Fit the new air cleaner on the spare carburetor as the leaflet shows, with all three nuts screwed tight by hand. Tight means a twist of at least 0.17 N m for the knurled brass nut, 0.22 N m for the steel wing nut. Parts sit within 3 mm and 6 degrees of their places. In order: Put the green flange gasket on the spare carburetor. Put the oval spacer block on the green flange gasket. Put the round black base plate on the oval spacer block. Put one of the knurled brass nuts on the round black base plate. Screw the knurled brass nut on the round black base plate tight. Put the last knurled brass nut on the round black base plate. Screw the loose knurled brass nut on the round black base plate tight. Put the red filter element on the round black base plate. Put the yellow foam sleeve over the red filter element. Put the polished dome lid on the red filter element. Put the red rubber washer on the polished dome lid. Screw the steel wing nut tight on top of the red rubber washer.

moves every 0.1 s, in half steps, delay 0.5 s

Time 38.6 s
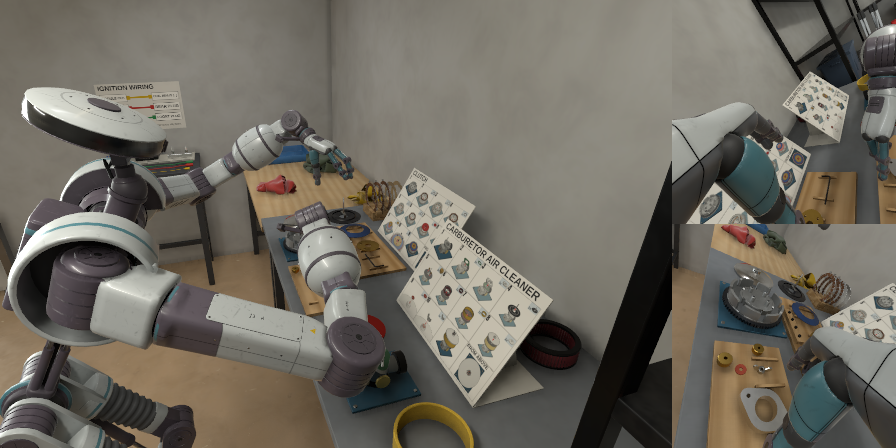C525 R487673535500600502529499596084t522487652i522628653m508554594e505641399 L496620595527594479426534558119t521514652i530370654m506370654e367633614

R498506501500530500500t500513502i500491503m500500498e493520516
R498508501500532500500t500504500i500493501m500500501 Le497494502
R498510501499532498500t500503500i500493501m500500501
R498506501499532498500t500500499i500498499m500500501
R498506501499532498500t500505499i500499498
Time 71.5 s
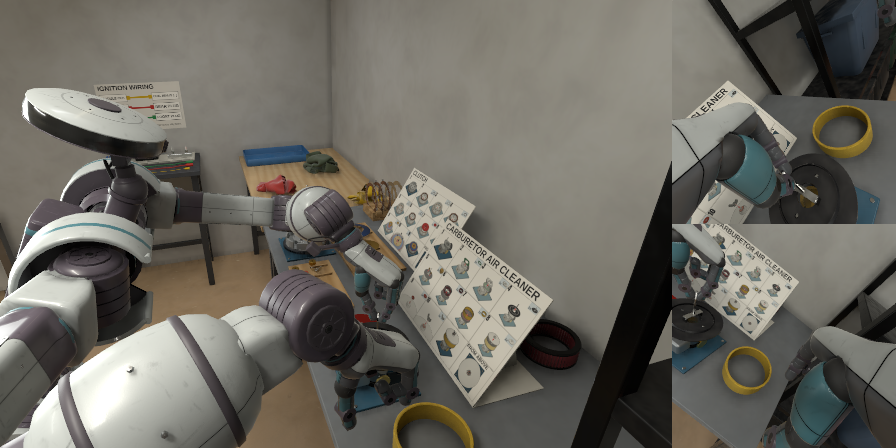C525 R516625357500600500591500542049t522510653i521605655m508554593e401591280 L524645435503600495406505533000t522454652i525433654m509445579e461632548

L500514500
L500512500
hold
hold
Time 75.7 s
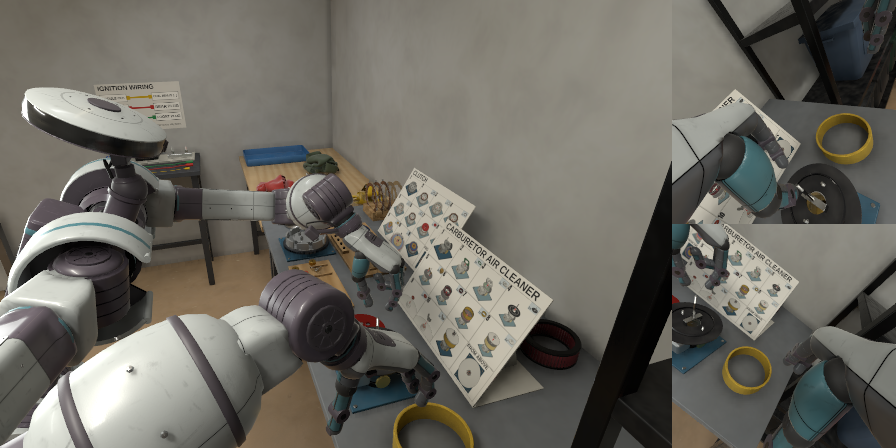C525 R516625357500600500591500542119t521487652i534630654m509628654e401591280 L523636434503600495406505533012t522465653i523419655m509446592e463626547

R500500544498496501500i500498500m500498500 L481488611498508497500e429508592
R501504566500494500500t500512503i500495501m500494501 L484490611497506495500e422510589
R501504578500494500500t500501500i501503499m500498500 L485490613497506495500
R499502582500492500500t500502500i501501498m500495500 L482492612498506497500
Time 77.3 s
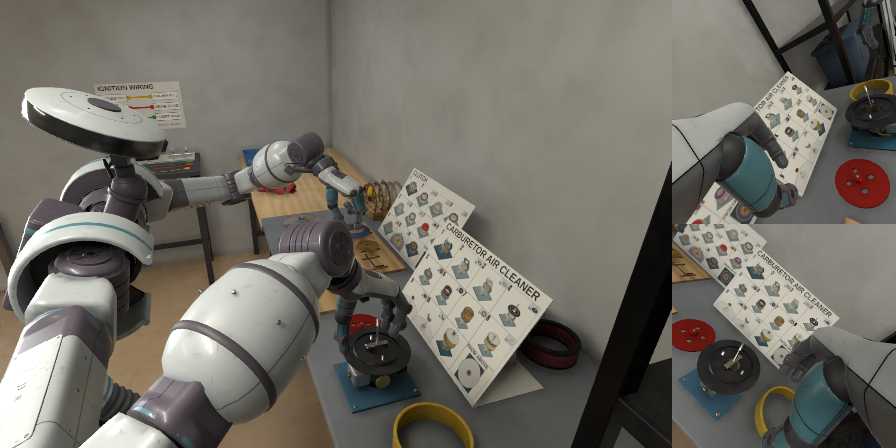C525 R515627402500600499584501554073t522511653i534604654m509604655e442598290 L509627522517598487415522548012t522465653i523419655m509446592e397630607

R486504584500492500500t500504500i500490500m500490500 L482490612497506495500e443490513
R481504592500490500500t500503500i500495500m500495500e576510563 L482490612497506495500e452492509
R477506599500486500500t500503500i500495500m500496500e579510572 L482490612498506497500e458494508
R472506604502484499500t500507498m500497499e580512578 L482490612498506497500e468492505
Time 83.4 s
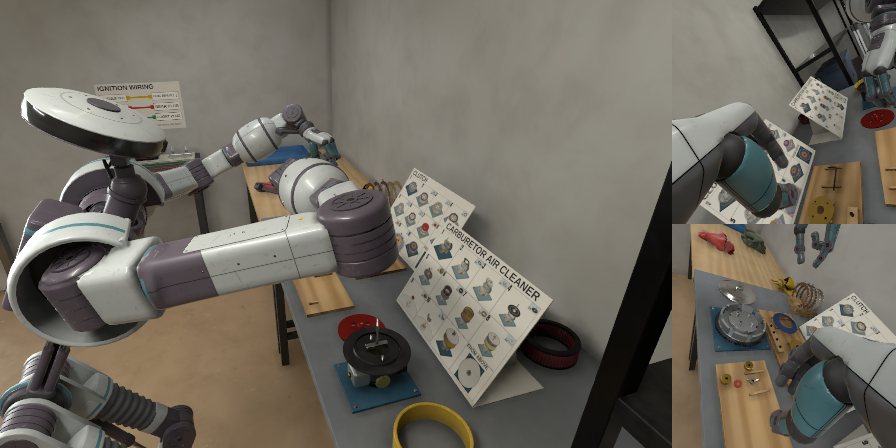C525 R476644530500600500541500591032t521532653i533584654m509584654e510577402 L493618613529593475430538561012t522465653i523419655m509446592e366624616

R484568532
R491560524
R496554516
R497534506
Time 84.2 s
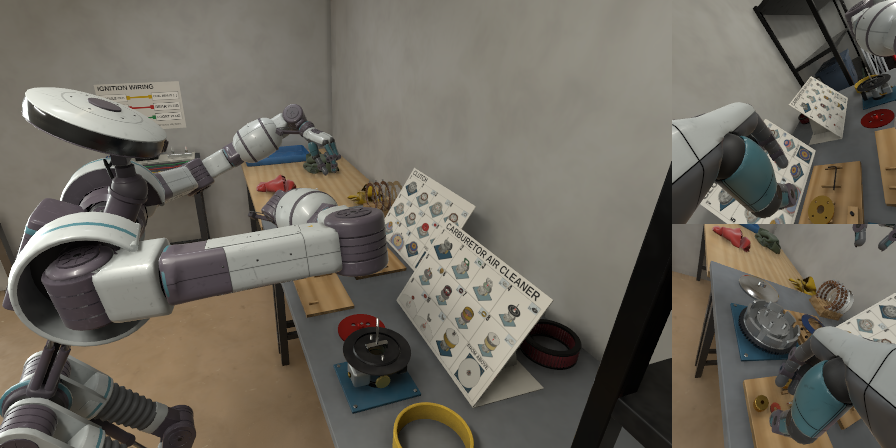C525 R466673550500600502538498592032t521532653i533584654m509584654e510595425 L493617613529593475430538561012t522465653i523419655m509446592e366624616

R488528511
R492534509
R498532504
R498526501
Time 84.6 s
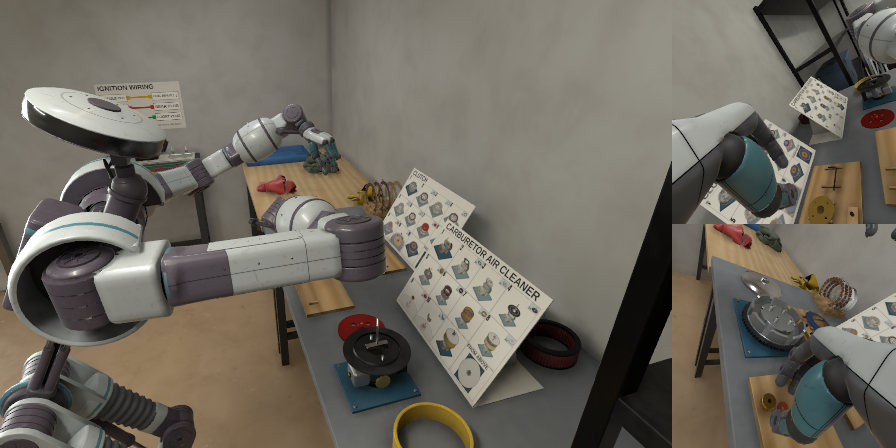C525 R466676551500600502538498592032t521532653i533584654m509584654e510596425 L493617613529593475430538561012t522465653i523419655m509446592e366624616

R499516498
R499508498
hold
hold
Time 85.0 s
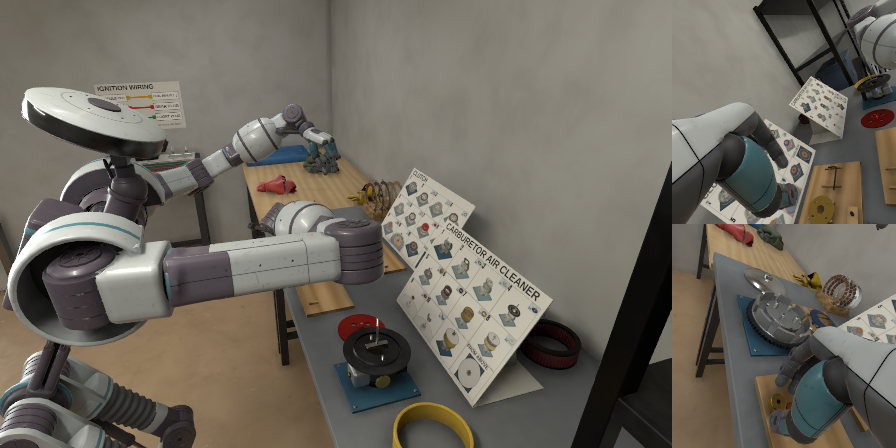C525 R464682552500600502539498592032t521532653i533584654m509584654e509601428 L493618613529593475430538561012t522465653i523419655m509446592e366624616

hold
Rt500503500i500497500m500497500
Rt500504500i500496500m500496500
Ri500496500m500496500
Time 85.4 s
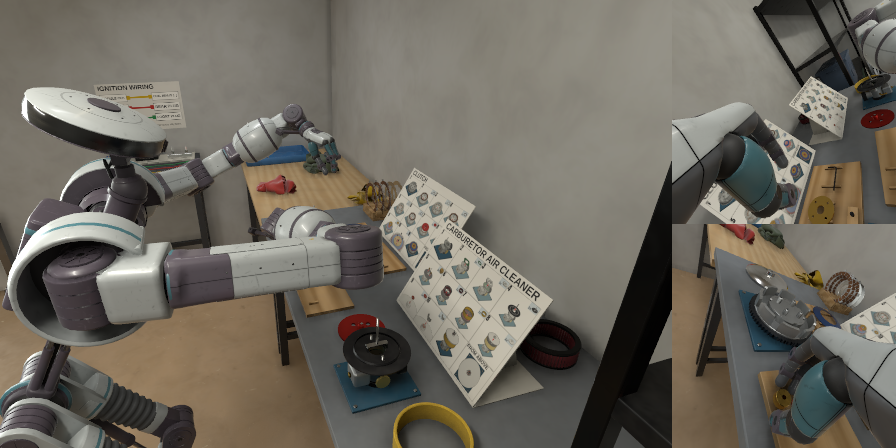C525 R464685552500600502539498592032t521532653i533584654m509584654e509603428 L493617613529593475430538561012t522465653i523419655m509446592e366624616

Rt500503500i500496500m500496500
Rt500503500i500496500m500496500
Ri500496500m501496500
Rt500503500i500496500m501496500
Rt500499500i500501500m500496500
Ri500499500m499500500
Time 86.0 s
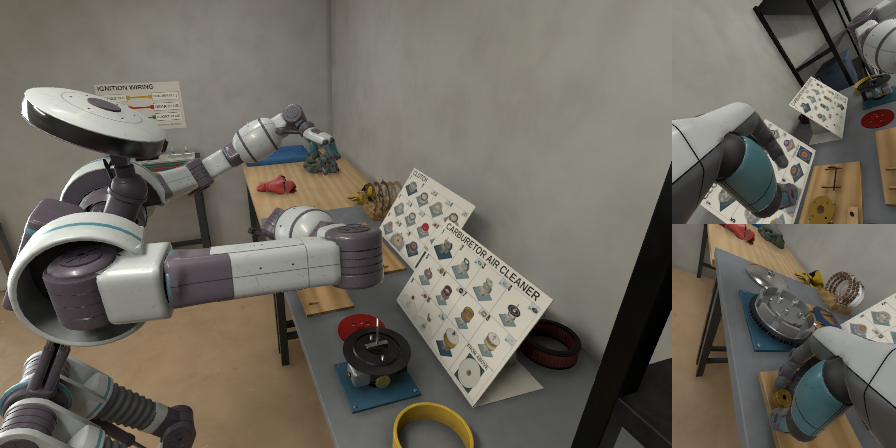C525 R464684552500600502539498592025t521535653i533580654m509580654e509603428 L493617613529593475430538561012t522465653i523419655m509446592e366624616

Rt501505499i500497499m500499499
Rt501510498i499495499m500497498
Rt501506499i500497499m500498499
Rt500505499i499497499m500498499
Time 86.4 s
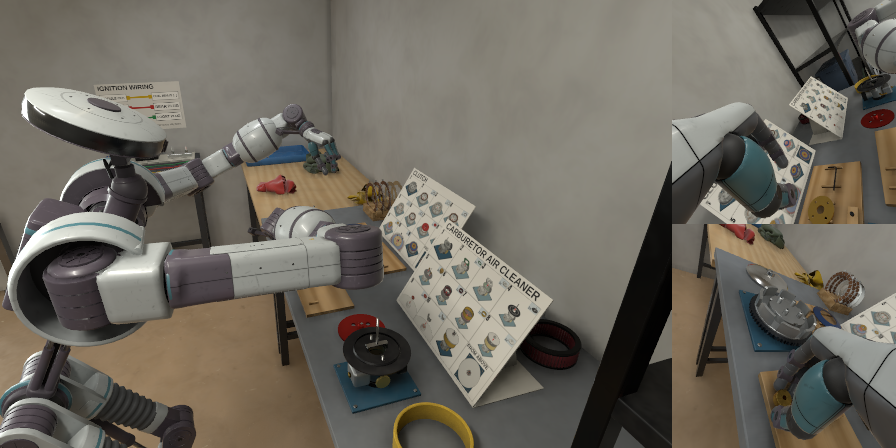C525 R464684552500600502539498592019t521537653i534577655m509576654e509603428 L493617613529593475430538561012t522465653i523419655m509446592e366624616

R501496502t500507498i499495499m500497499
R501488502t500508498m500496499
R500478500t501509498i499494499
R500470500i499494498m500495499
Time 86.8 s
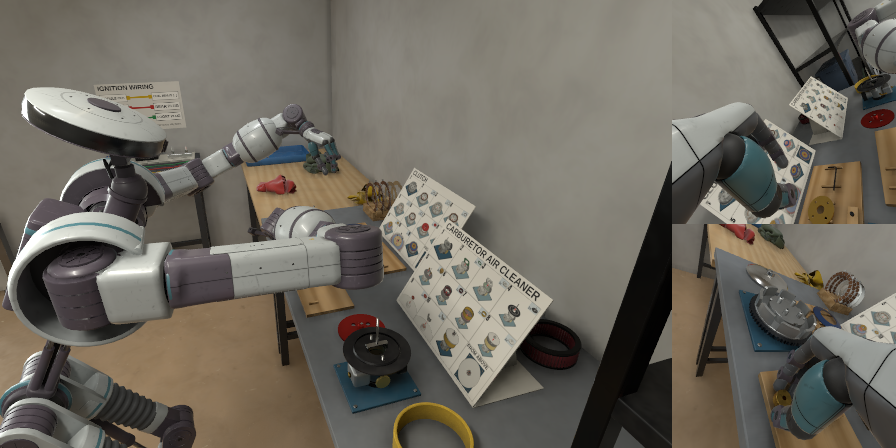C525 R464685552500600502539498592017t522539653i534576655m509575654e509603428 L493617613529593475430538561012t522465653i523419655m509446592e366624616

R500462500t501510498
R500456500
R500462500
Rt500511497i499494498
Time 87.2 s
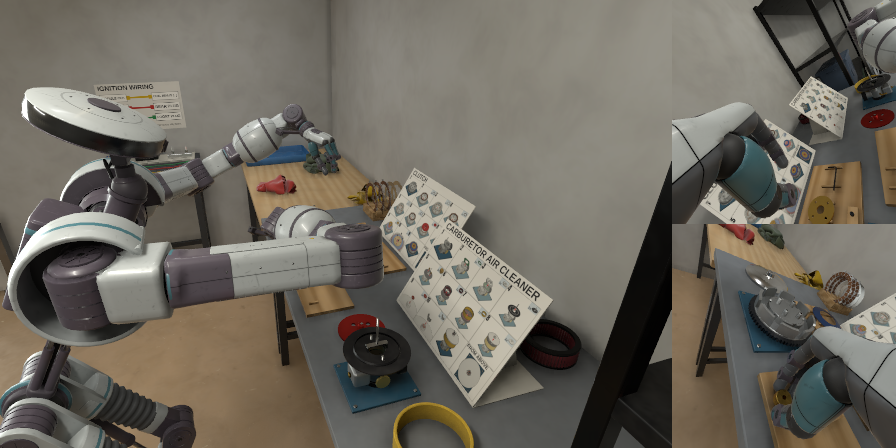C525 R464683552500600502539498592016t522539653i533576655m509575654e509601428 L493618613529593475430538561012t522465653i523419655m509446592e366624616

Rm499495498
hold
Rt501512497
R510490485500504500500e502484487
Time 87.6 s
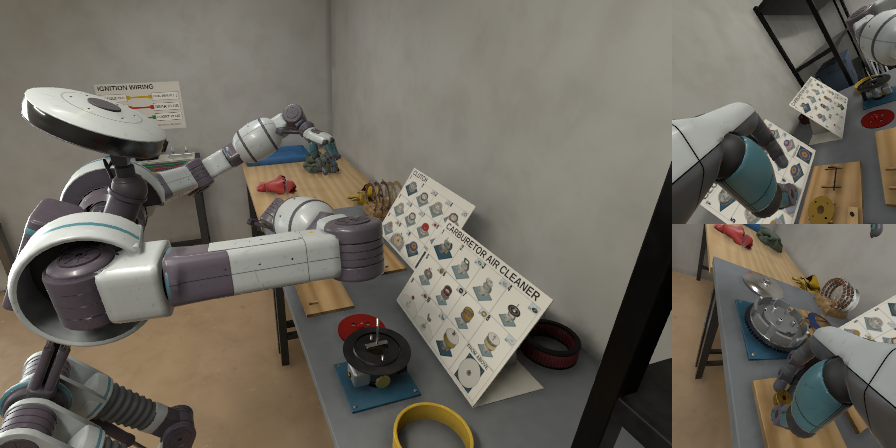C525 R464674552500600503538497592016t522539653i533575654m509574654e509596427 L493617613529592475430538561012t522465653i523419655m509446592e366624616

R523474456499510498500i499493498
R535460433499514498500t501513496m500494497
R541452419500516500500
R545450414498518501500
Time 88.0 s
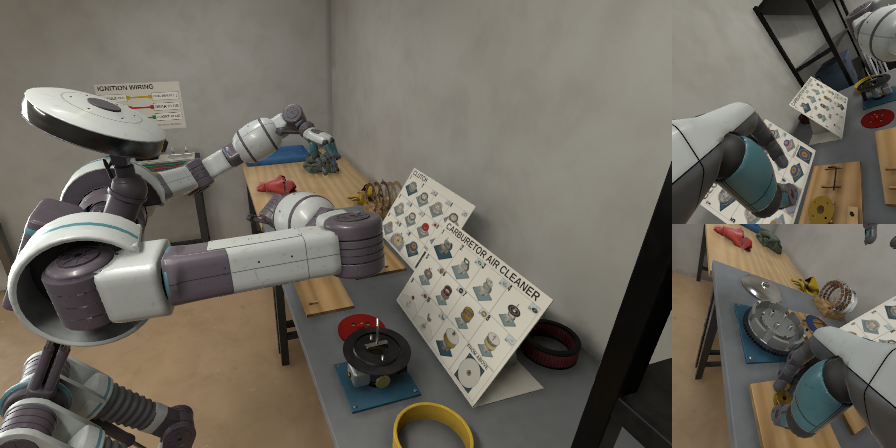C525 R464673552500600502538498592015t521539653i533575654m509574654e509595427 L493618613529593475430538561012t522465653i523419655m509446592e366624616

R547450413498520501500
R548450415498520501500e496462410
R548452415497520499500e494462406
R545450414497518499500e491466408
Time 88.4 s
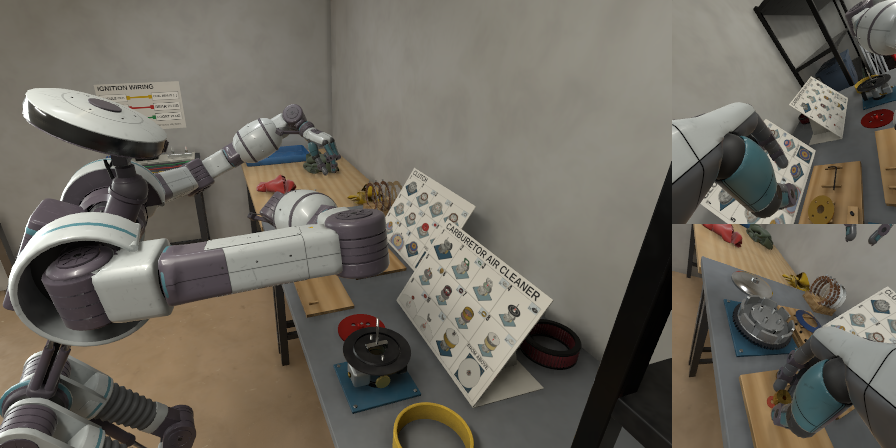C525 R470667542501600502546497589015t522539653i533575654m509574654e511589414 L493617613529592475430538561012t522465653i523419655m509446592e366624616

R545450414497518499500e485470407
R548448415497520499500e482468404
R547452413498520501500e475472406
R546454411498520501500e471476406
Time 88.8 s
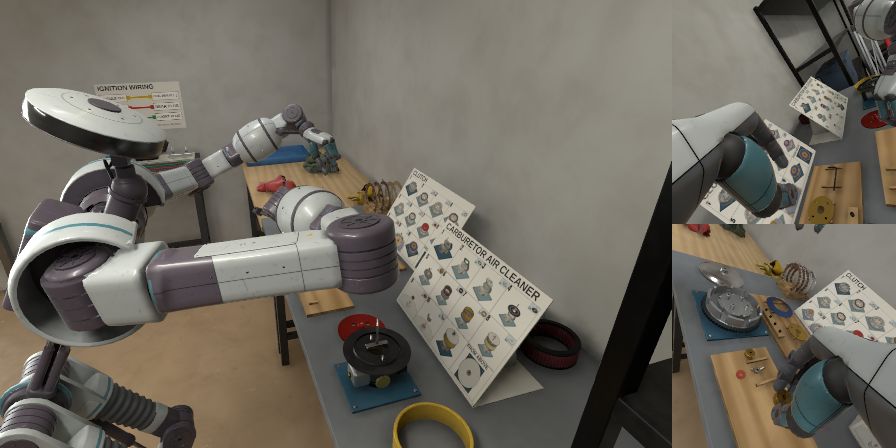C525 R480656523501600502558497581015t522539653i534575655m509574654e511582393 L493617613529592475430538561012t522465653i523419655m509446592e366624616

R547454410497520499500
R545464407497520499500
R544470408497520499500
R544476408497520499500e460498412
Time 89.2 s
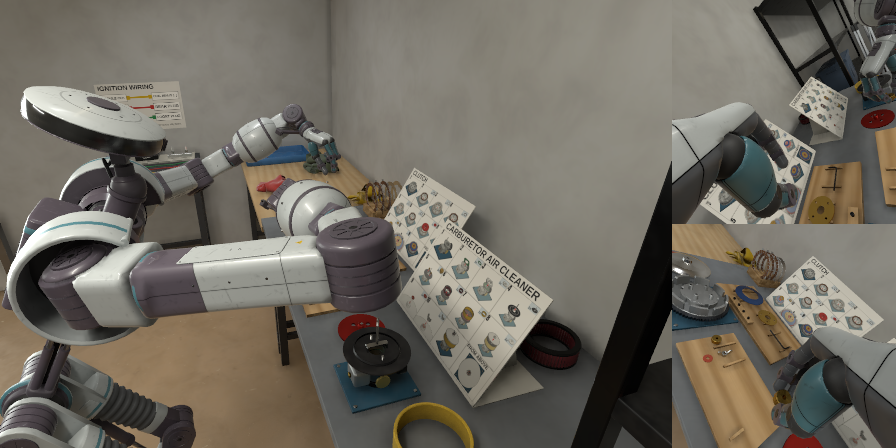C525 R490646505502600501569498572015t522539653i534575655m509574654e507577372 L493618613529592475430538561012t522465653i523419655m509446592e366625616

R542482409497520499500e458500416
R542488409497522499500e457506418
R539494408498522501500t500512497m500495498e455512422
R539496408498522501500
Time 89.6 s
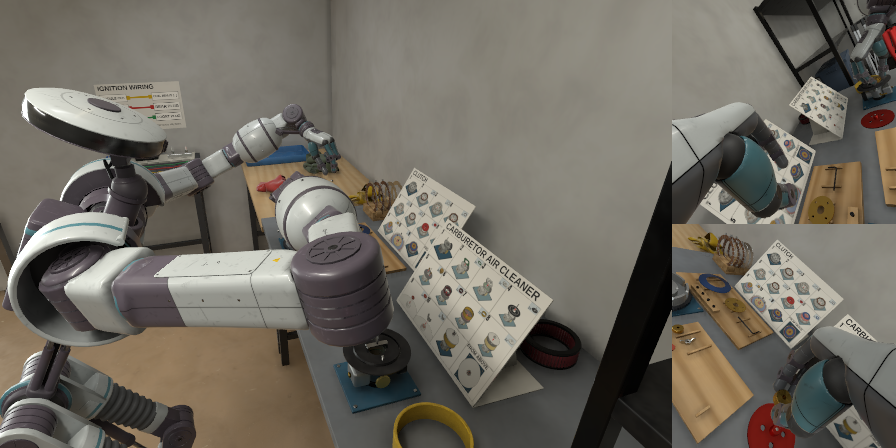C525 R500637485502600501579498561015t522539653i534575654m509574654e500575352 L493617613529592475430538561012t522465653i523419655m509446592e366624616

R538498406499520498500
R538500406499520498500
R536500407497520499500e448522435
R537502409497520499500e449518444
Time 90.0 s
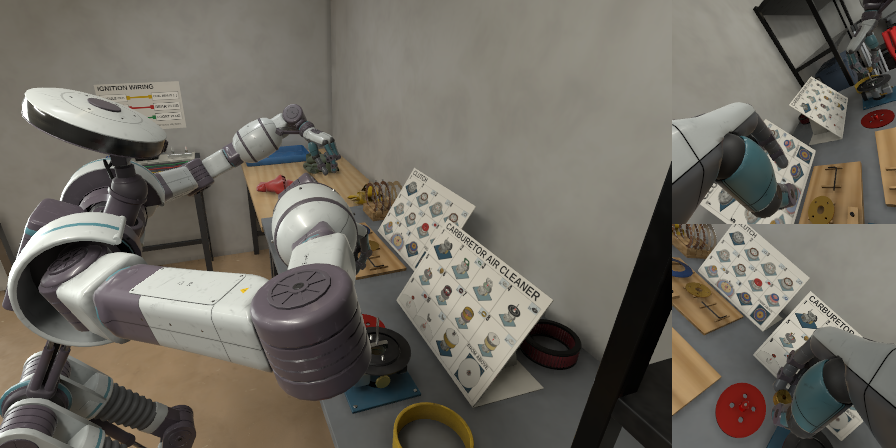C525 R509634465502600500587498548015t522539653i534575654m509574654e490576334 L493618613529592475430538561012t522465653i523419655m509446592e366624616

R537504412497522499500e452520449
R530522427497518499500e462522462
R517548458
R508566482500502500500
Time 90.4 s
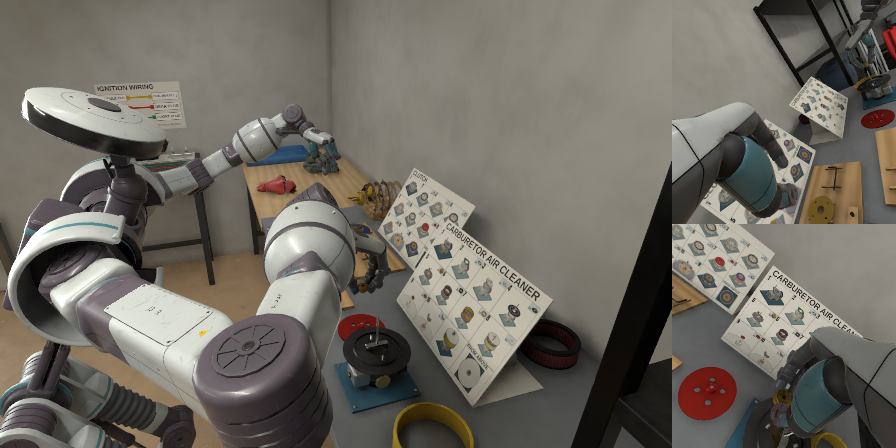C525 R517634444502600500594498534015t522539653i534575654m509574654e479582318 L493617613529592475430538561012t522465653i523419655m509446592e366624616

R504572491
R500572493
R499566494
R500546496e500508500
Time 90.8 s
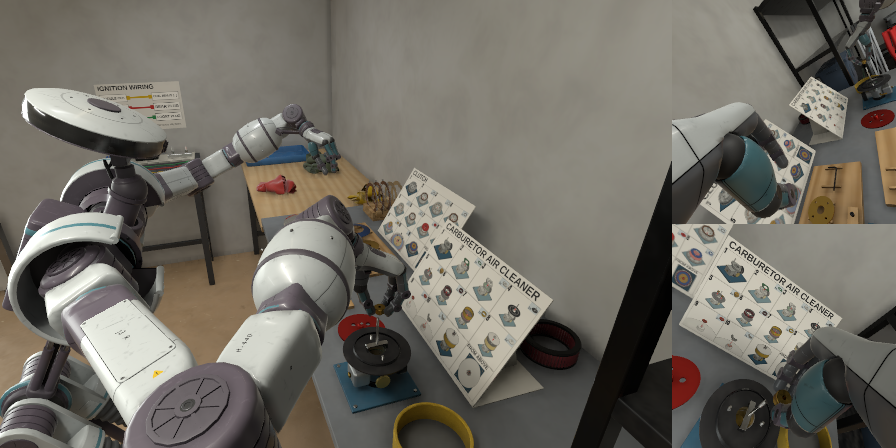C525 R524637427502600498598498522015t522539653i534575654m509574654e470587309 L493618613529592475430538561012t522465653i523419655m509446592e366625616

R499520498
hold
R498502501
hold
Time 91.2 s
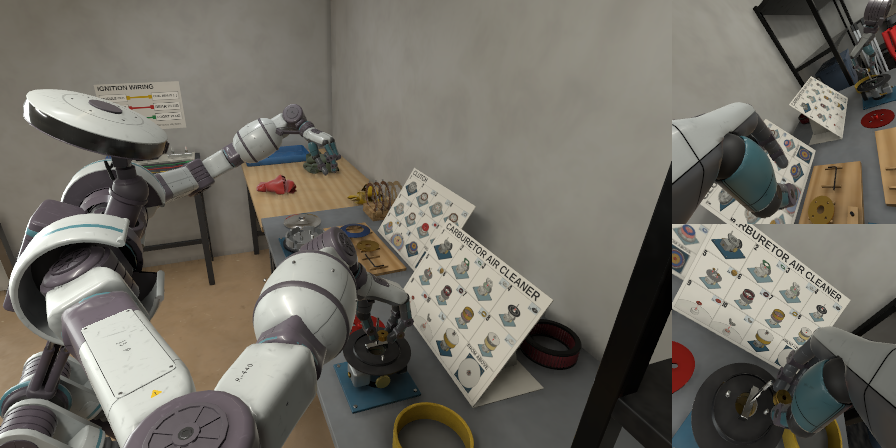C525 R525653425502600498598498521015t522539653i534575654m509574654e469593308 L493618613529593475430538561012t522465653i523419655m509446592e366625616

R503504501
R504510500
R504510500
R502506499
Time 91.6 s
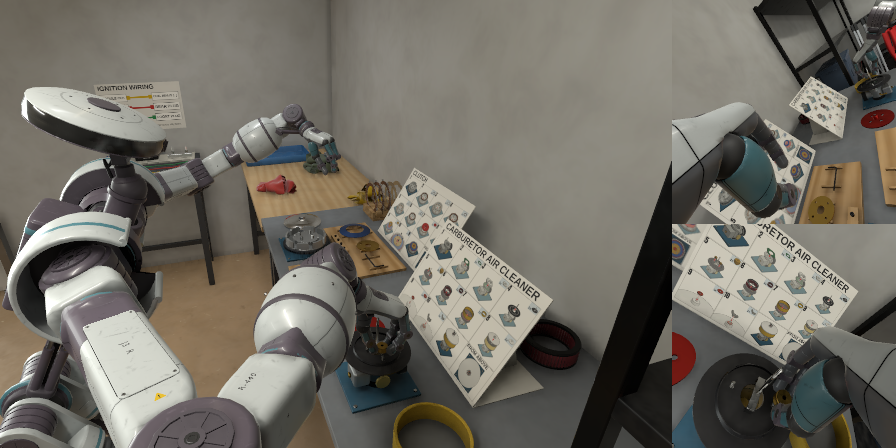C525 R525657425502600498598498521015t522539653i534575654m509574654e469593307 L493618613529593475430538561012t522465653i523419655m509446592e366624616

hold
Rt499513496
hold
R500500500
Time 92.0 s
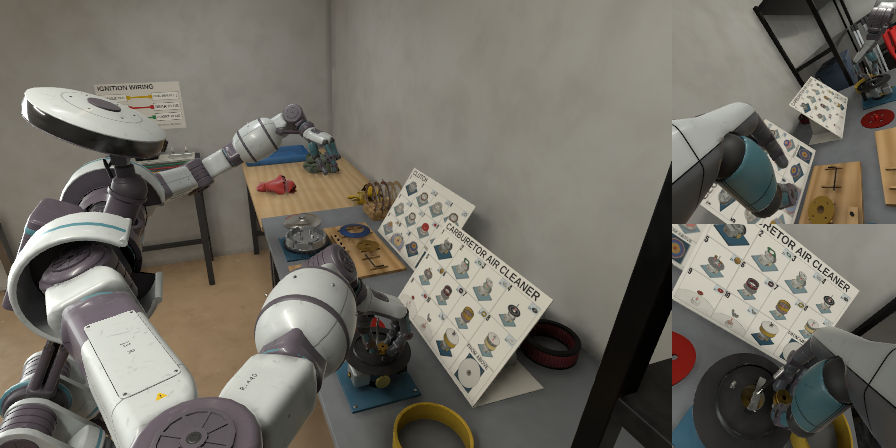C525 R525658425502600498598498521015t522539653i534575654m509574654e470593308 L493617613529593475430538561012t522465653i523419655m509446592e366624616

R500504500
R500506500
R500508500
R500508500
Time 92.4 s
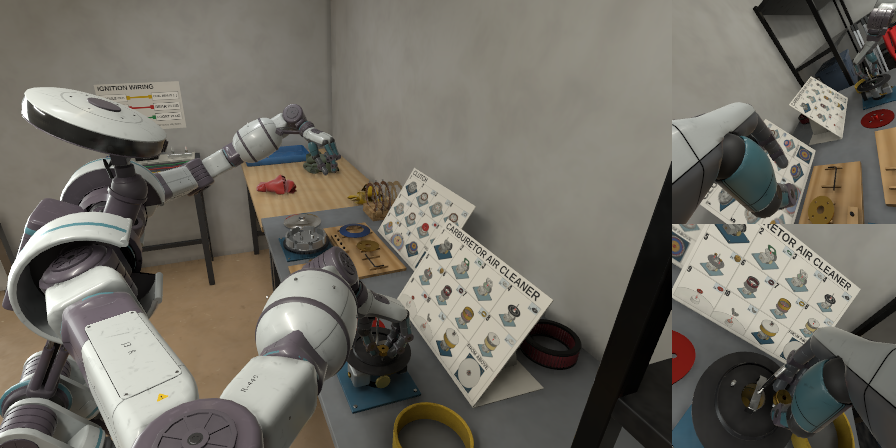C525 R526659425503600498598498521015t521539653i534575654m509574654e469593308 L493617613529593475430538561012t522465653i523419655m509446592e366624616

R500508500
R500506500
hold
hold
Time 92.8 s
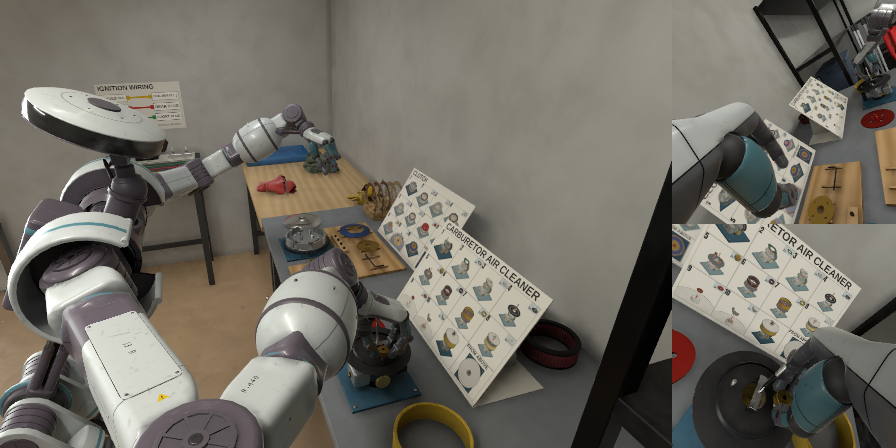C525 R526660425503600498598498521015t521540653i534575654m509574654e470594308 L493617613529593475430538561012t522465653i523419655m509446592e366624616

R500500500500516500500
R501500502499532498500
R501498502499536498500
R501498502500536500500t502513496i499494498
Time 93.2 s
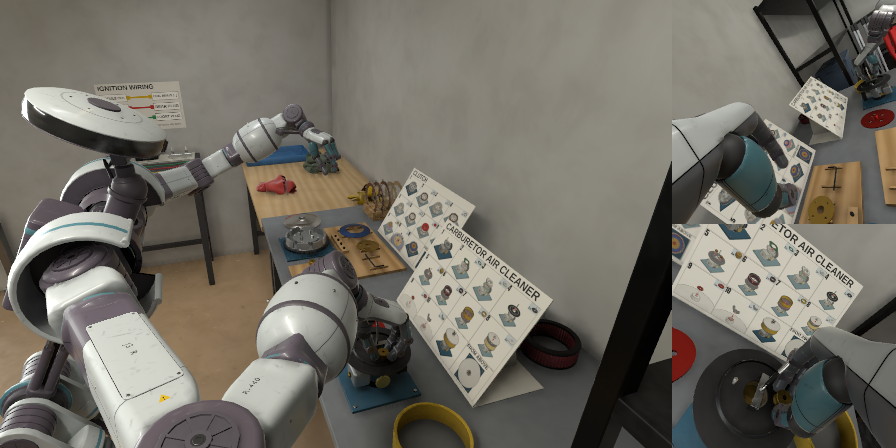C525 R526661425503600498598498521015t520539653i534575654m509574654e470594308 L493617613529593475430538561012t522465653i523419655m509446592e366624616

R501498502498538501500e539486535
R501498502497536499500
R501498502497522499500
hold
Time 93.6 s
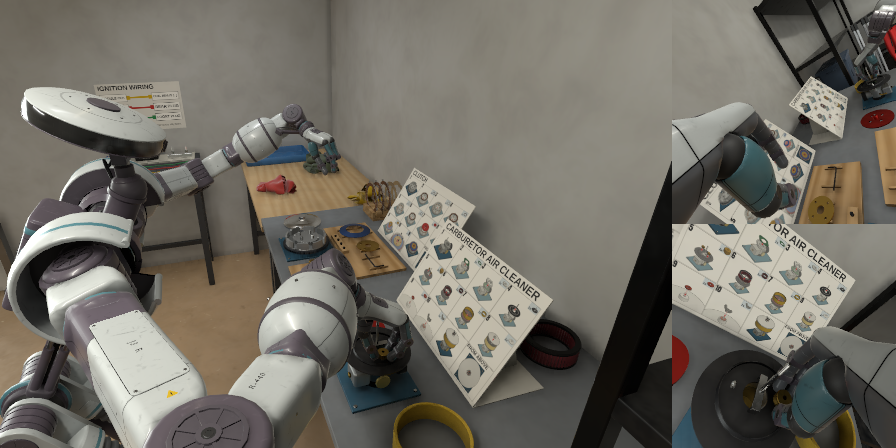C525 R526661425503600498600497506015t520539653i534575654m509574654e474594312 L493617613529593475430538561012t522465653i523419655m509446592e366624616

hold
Rt502510498i499496499m499495498
Rt501503499i500499499m500498499
Rt500499500i500501500m500501500
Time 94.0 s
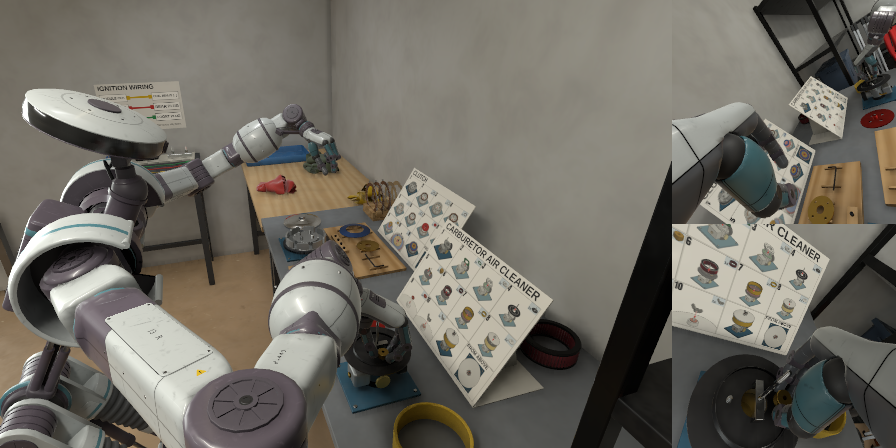C525 R525661425502600497598497481015t520539653i534575654m509575654e480592318 L493618613529593475430538561012t522465653i523419655m509446592e366625616

hold
Ri500501500m500501500
Rt500499500i500501500m500501500
R500500500t500497500i500503500m500503500
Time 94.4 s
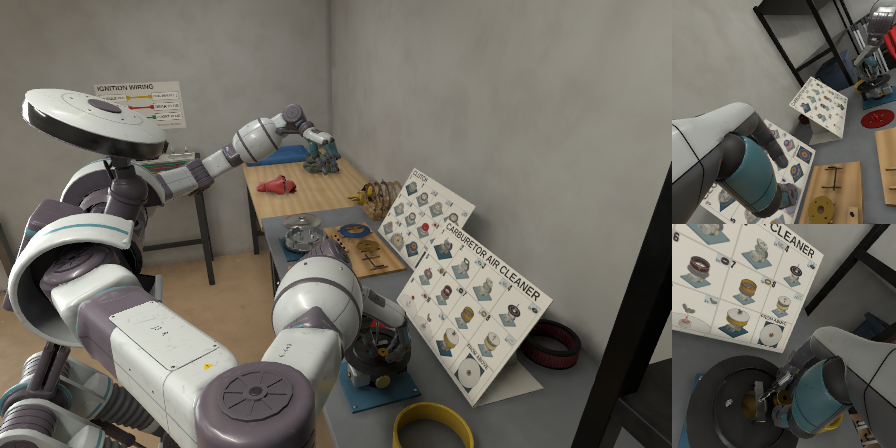C525 R525661425502600497598497480015t520539653i534575654m509574654e481592319 L493617613529593475430538561012t522465653i523419655m509446592e366625616

Rt501493500i500507500m500509500
Rt501490500i500510500m500511500
Rt501492500i500510500m500510500
Rt501496500
hold
R500500500500498500500
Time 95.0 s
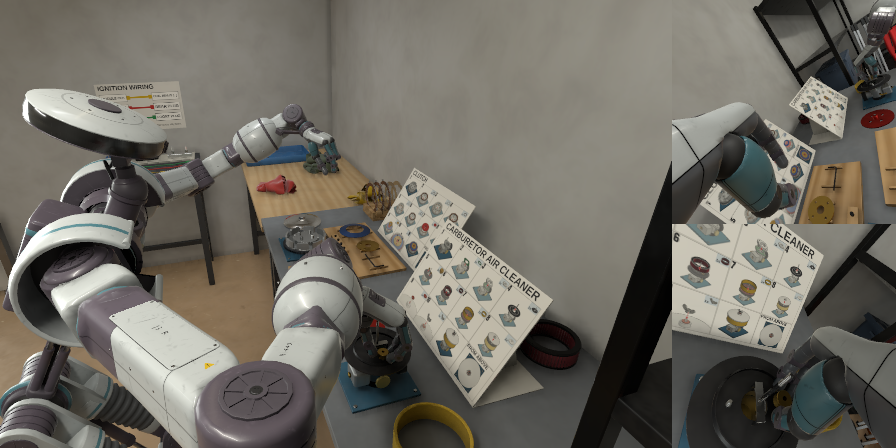C525 R526661425502600497598497480022t520535653i534578654m509578654e481592319 L493617613529593475430538561012t522465653i523419655m509446592e366625616

R501498497501488497500
R501498495501478495500
R500498493501474495500
R500496496503472494500
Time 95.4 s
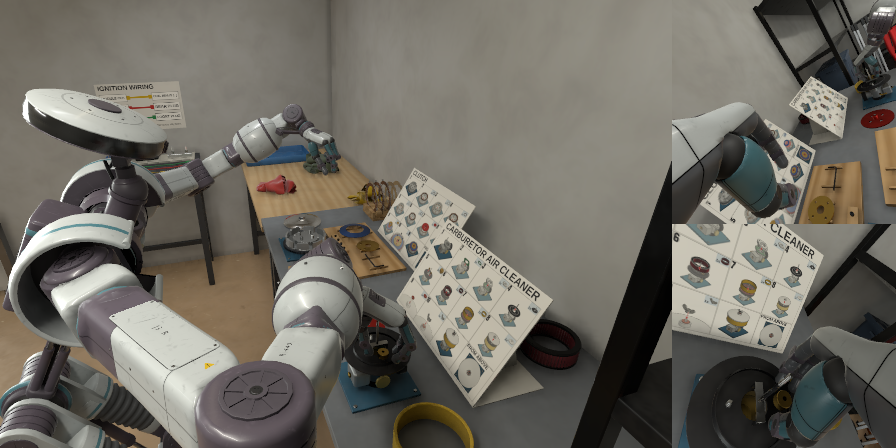C525 R526661425502600497598497480042t521527653i534589654m509589654e481592319 L493617613529593475430538561012t522465653i523419655m509446592e366625616

R501496495503472494500
R501498495503472494500
R501498495503472494500
R503496494504474495500
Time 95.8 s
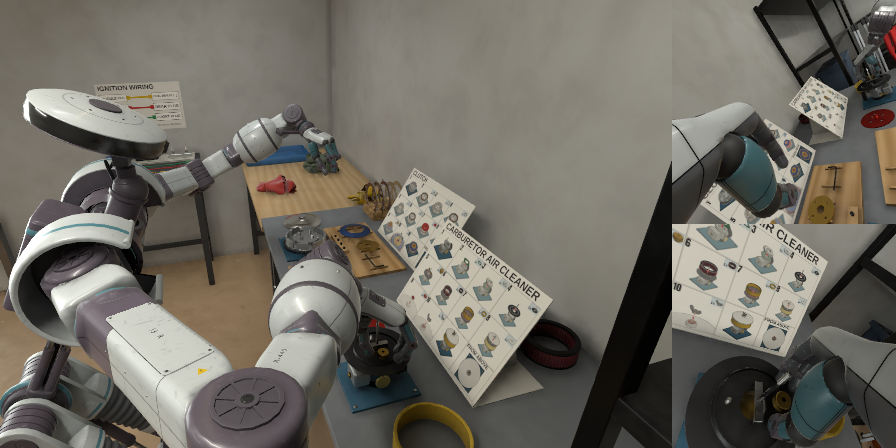C525 R526661424505600497599495491042t521527653i534589654m509589655e476593314 L493618613529592475430538561012t522465653i523419655m509446592e366625616

R505500488503484498500e469498474
R508504486e481496488
R524502493500500500500
R534502503
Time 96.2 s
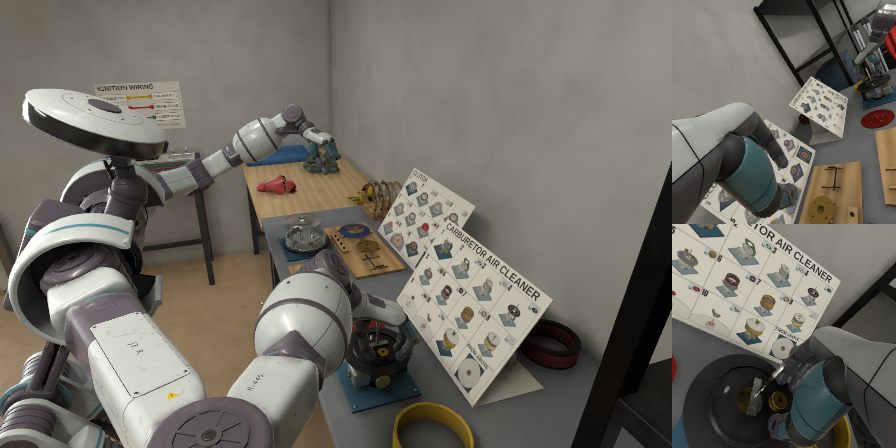C525 R527660424510600500599490512042t521527653i534589654m509589655e468596307 L493618613529592475430538561012t522465653i523419655m509446592e366625616

R522502510
R500502512
R488502516
R488500523t504503500
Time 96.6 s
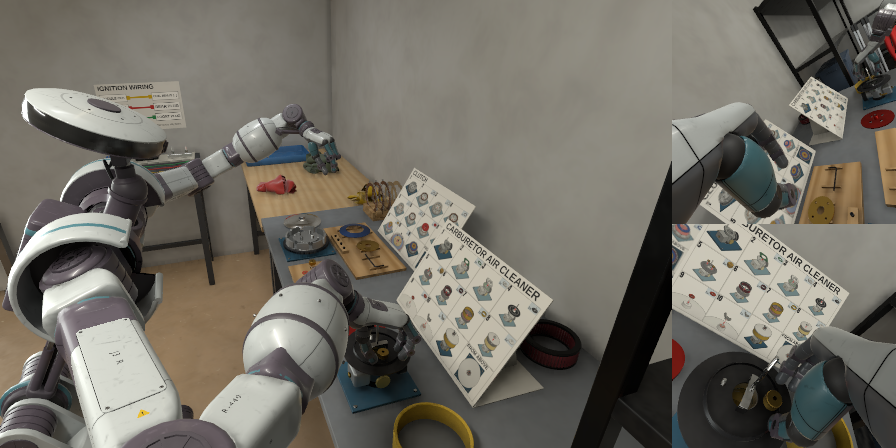C525 R528660421511599502597488521042t521527653i534589654m509589655e464596304 L493617613529592475430538561012t522465653i523419655m509446592e366625616

R493500527t506503501
R501500530
R507500528t507508500
R507502524t506510499
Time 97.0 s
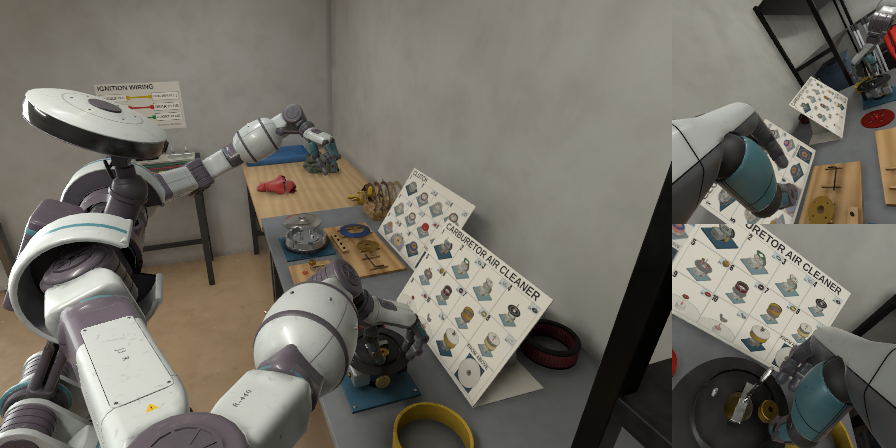C525 R531660423511599502597489521044t518525653i534589654m509589655e467595306 L493617613529593475430538561012t522465653i523419655m509446592e366625616

R490502506t503510499
R471500487t501507499
R480498461
R502498443t498499500
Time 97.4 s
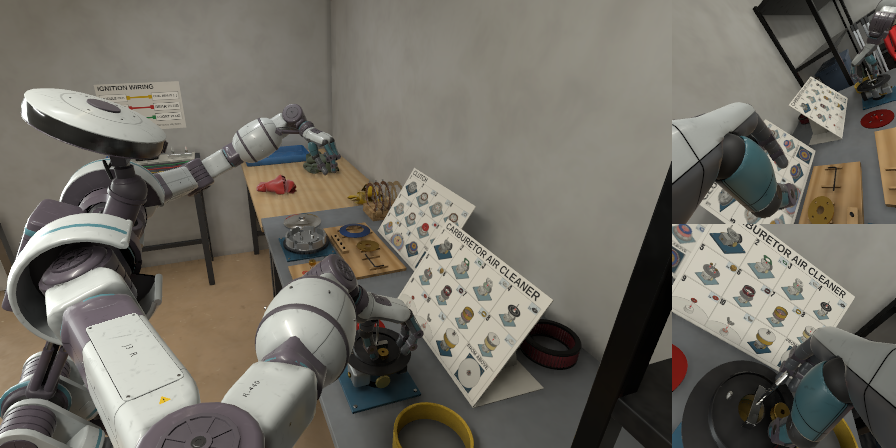C525 R530660428511599502597489521048t521520654i534589654m509589655e472594310 L493617613529593475430538561012t522465653i523419655m509446592e366625616

R525500463t497496500
R536502491t496496500
R524502509t498497500
R501500513
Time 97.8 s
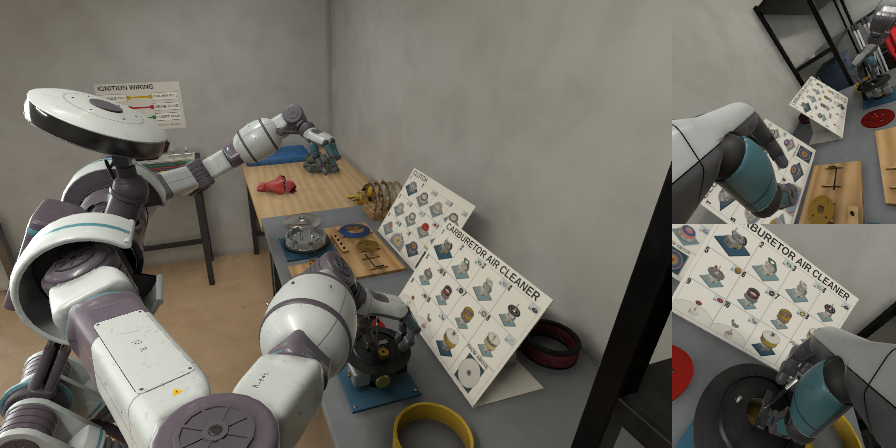C525 R527660428511599502597489521038t525531653i534589654m509589655e469595307 L493618613529593475430538561012t522465653i523419655m509446592e366625616

R489502518
R488502523t504503500e520488514
R493500527t506503500
R501500530t507505500
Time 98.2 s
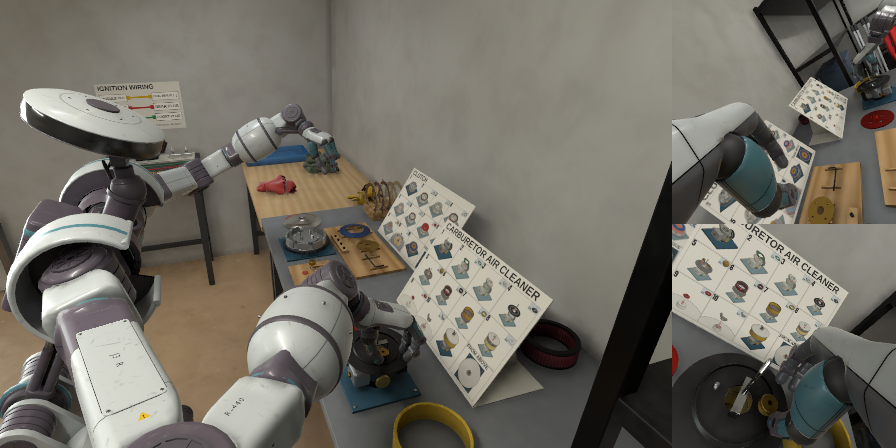C525 R532660422511599502597489521044t521525653i534589654m509589655e466596305 L493617612529593475430538561012t522465653i523419655m509446592e366625616

R507502528t508507500
R507502524t507509500
R491500508t504510500
R472500488
